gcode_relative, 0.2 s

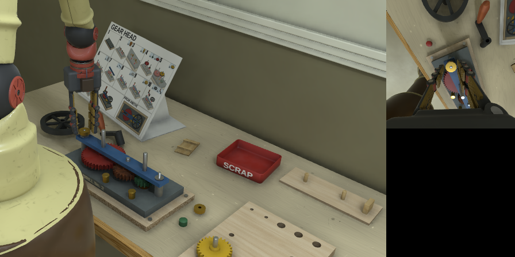R 480 215 127, 0 0 -100, 88 -47 0, 38. Base. Camera -412 -665 823, 76 44 -48, 54 -84 8

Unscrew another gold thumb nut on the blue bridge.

G91 G1 X0.3 Y0.1 Z-0.6 A0.0 B0.0 C-18.6 S37.6
